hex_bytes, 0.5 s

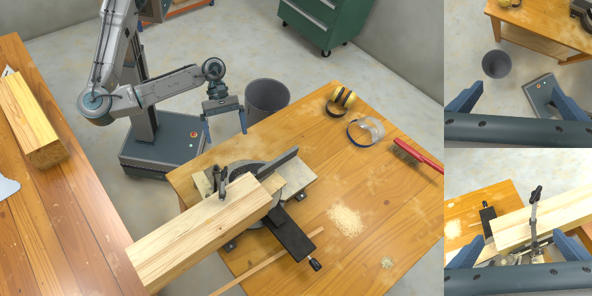R 45 810 608, 23 70 -68, -95 2 -31, 110. L 179 640 1569, 22 92 -34, -66 -11 -75, 110. Camera 1962, 3 82 57, 100 -4 0

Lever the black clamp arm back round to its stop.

6629AEB0D75F8318235D17FF7FB802800800800000
